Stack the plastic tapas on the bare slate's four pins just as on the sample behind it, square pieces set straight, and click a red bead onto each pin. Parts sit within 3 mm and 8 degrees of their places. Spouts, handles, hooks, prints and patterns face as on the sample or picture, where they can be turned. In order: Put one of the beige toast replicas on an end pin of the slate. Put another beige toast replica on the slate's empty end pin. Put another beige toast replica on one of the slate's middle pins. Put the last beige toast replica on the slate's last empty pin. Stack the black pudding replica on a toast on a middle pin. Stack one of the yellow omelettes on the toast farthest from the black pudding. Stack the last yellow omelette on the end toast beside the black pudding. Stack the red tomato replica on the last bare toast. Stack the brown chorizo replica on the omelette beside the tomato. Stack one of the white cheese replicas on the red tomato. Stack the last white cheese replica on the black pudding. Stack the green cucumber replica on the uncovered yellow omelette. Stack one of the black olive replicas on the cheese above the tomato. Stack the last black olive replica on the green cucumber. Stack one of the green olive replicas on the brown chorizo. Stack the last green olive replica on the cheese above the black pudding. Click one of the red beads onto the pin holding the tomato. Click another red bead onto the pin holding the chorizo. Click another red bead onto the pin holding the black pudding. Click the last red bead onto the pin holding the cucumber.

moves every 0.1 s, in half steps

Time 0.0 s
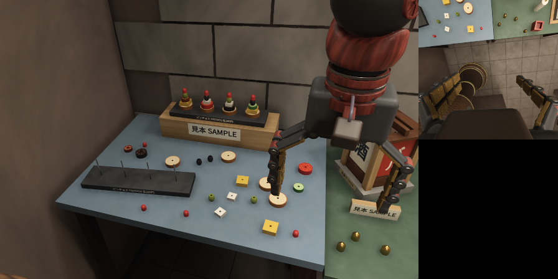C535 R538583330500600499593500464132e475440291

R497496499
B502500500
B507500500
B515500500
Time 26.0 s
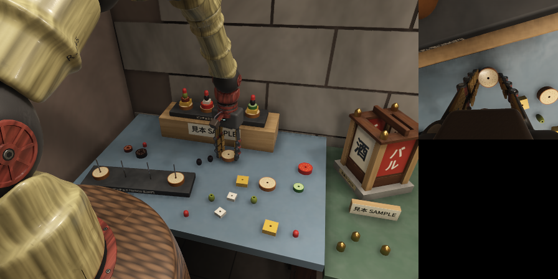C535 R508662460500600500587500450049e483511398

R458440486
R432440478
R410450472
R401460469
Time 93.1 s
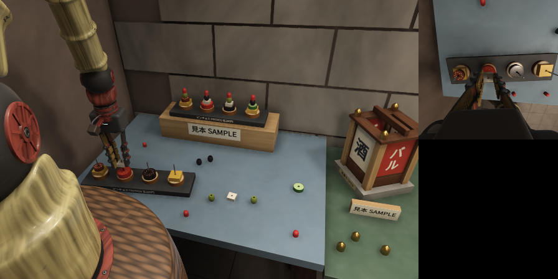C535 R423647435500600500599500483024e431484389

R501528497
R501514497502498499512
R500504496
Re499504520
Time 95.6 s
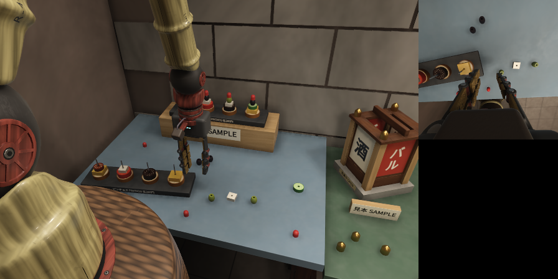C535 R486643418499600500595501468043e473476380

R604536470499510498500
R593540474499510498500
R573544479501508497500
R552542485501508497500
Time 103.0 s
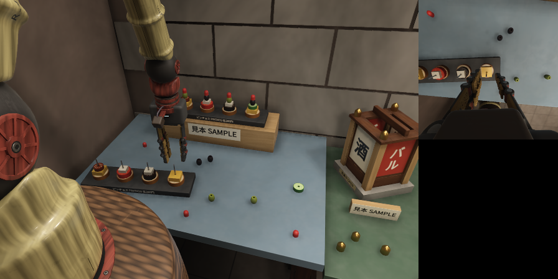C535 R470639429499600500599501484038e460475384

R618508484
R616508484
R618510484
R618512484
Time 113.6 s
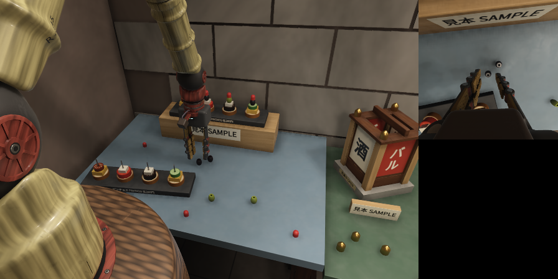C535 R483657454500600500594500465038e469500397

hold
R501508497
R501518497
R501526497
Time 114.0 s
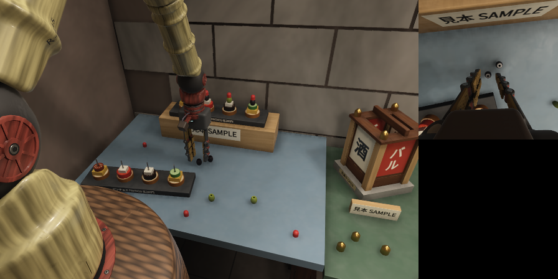C535 R483659454500600500594500465038e469501397

R499526498502500499477
R499522498
R500514496
R501504497
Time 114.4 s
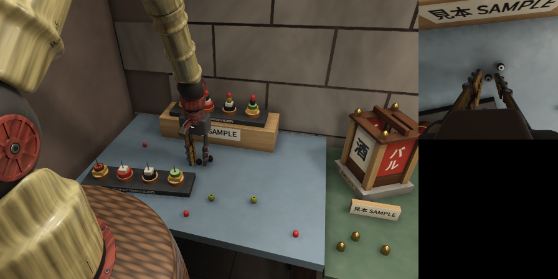C535 R483664454500600500594500465029e469506399

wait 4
R501496497500500500497
R501496497500500500497
hold
hold
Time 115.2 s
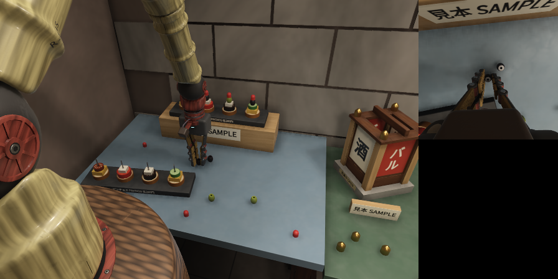C535 R483664454500600500594500465017e469506399

R501484497
R499470496
R485448493
R465436485
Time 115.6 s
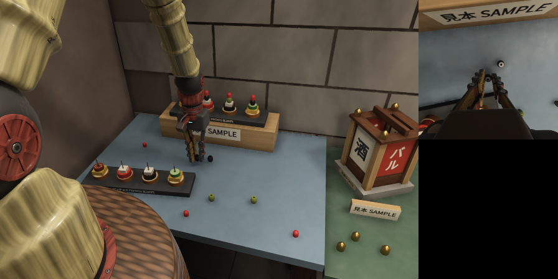C535 R480657453500600501594500465017e468501397

R441432479
R420440470
R407448469
R403452468
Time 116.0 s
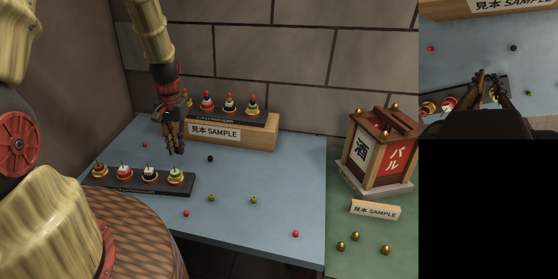C535 R464646448501600501594499465017e458488393

R403458468499500503500
R403460468
R402464466
R402468466
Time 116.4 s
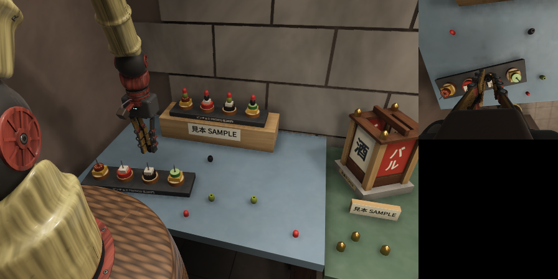C535 R443638442501600501594500465017e445479388

R406474467
R414482470
R429494475
R446502482
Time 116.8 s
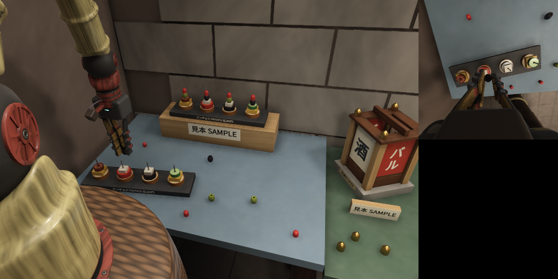C535 R427636436501600501594500465017e434475385

R468508489
R485510493
R496506495
hold
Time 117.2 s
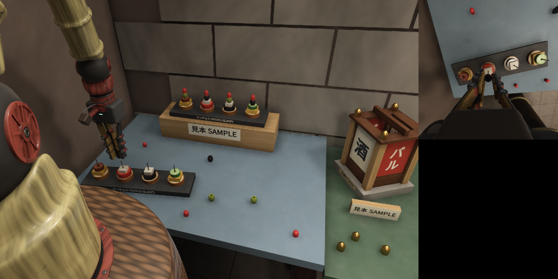C535 R423638435500600500594500465017e431476385

hold
hold
R501502497
R501508497
R501514497
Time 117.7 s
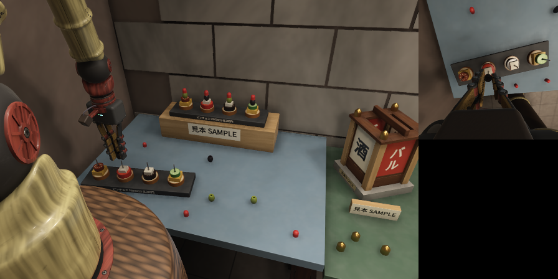C535 R423639435500600500594500465017e431477386

R501520497
R501530497
R501536497
R501530497
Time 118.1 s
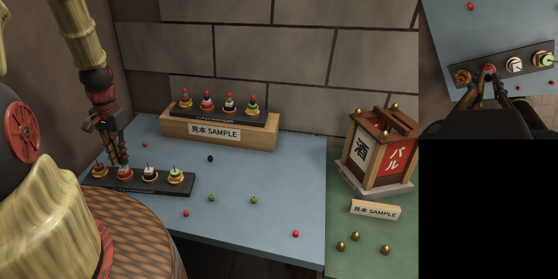C535 R423646435500600500594500465017e431482388

R501520497500500500515
R501508497
hold
R502496499
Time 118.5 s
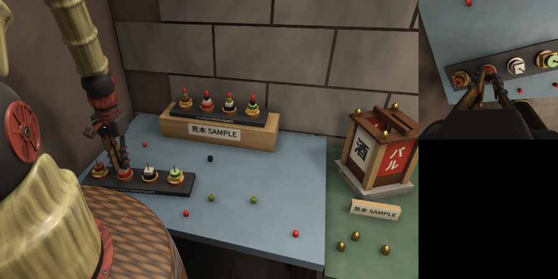C535 R423649435500600500594500465019e431485390

hold
hold
hold
hold
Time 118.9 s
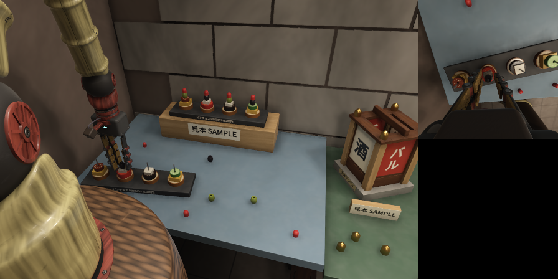C535 R423649435500600500594500465032e431485390

R500484496
R503468497
R511446502
R526436505500500500506
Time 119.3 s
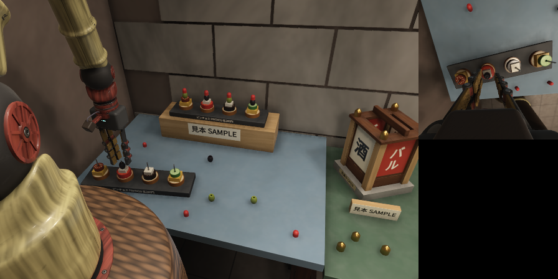C535 R425642436500600500594500465032e432481388

R558452517
R590480524
R607504530
R607510535
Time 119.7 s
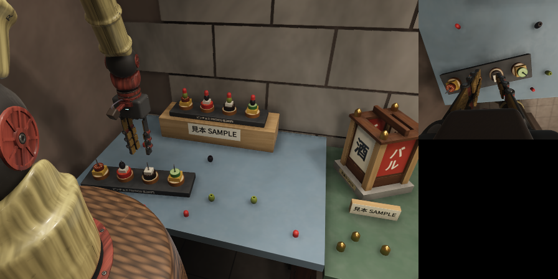C535 R443639441499600500594500465038e442478388

R604514532
R603516530
R602518528
R603522530
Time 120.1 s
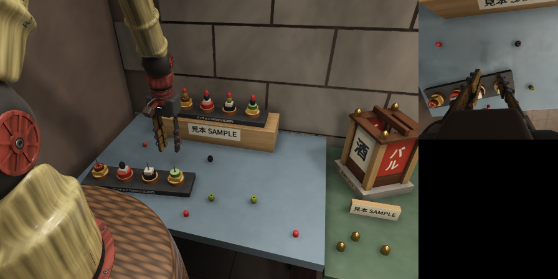C535 R464643448499600500594501465038e455484391

R603526530
R600530529
R593530527
R581532523
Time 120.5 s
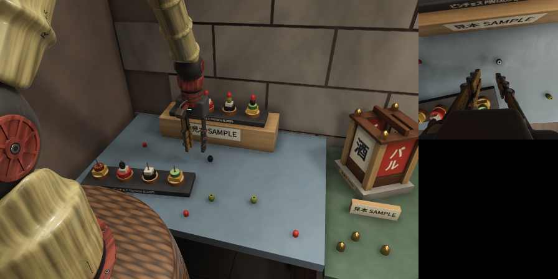C535 R484650455499600499594501465038e468494395

R564532517
R547528512
R527522505
R513516501
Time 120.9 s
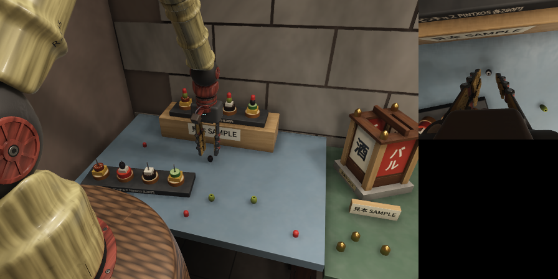C535 R492656458500600500594500465038e474502397

R504506500
hold
hold
hold
R500506496
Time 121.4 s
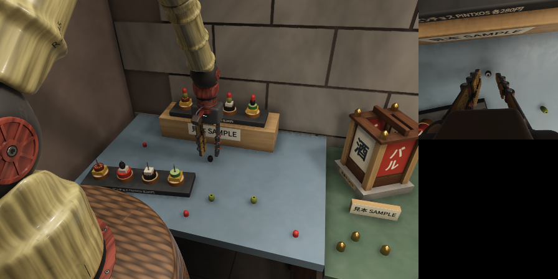C535 R492657458500600500594500465038e474503397

R501518497
R501526497
R500526500502500499476
R499522496
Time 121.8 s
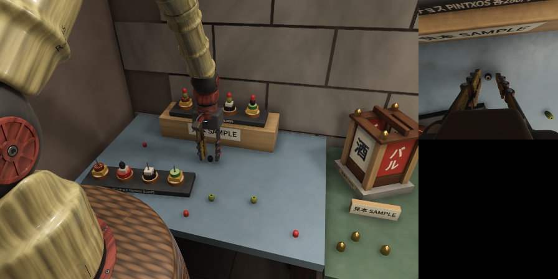C535 R492663458500600500594500465038e474507398

R500514496
hold
hold
hold
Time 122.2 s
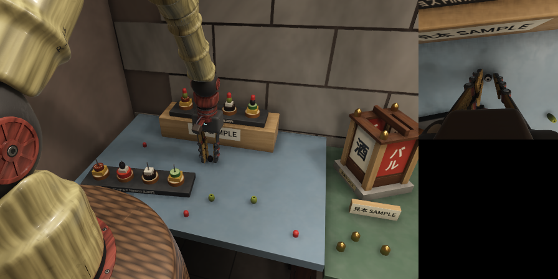C535 R492664458500600501594500465023e474509398

hold
hold
hold
R499484498
R499468496500500500497
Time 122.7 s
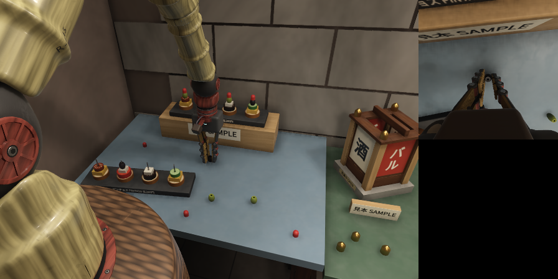C535 R492664458500600500594500465017e474508398

R491444486500500500497
R479428472500500500497
R461422453500500500497
R445428437
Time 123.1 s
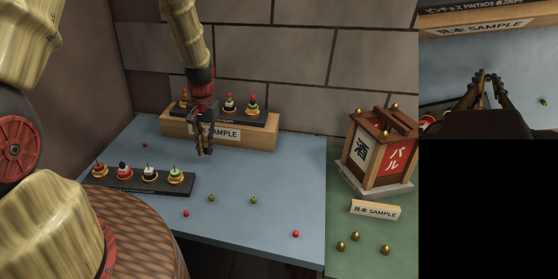C535 R488651453501600501594500465017e471494394

R435438428
R435444428499500503497
R437454428497500503497
R442462432498500501497
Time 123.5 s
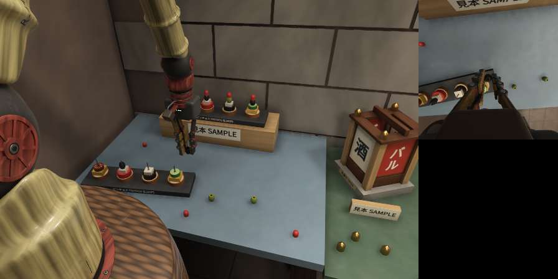C535 R474640438500600501594500465017e463479386

R450476442498500501497
R459488453
R474502471
R488508485498500501497
